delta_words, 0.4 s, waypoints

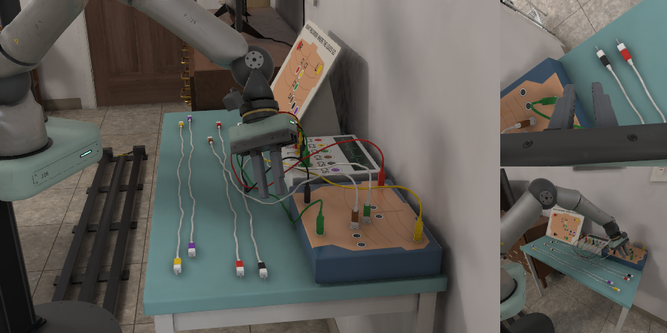R 24 442 929, 12 82 -55, -90 33 29, 19. Base. Camera 567, -1 39 92, 100 3 0

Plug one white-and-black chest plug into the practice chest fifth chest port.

R left 26 down 57 near 8 tipnear 16 ccw 19 tipleft 18 B500500500
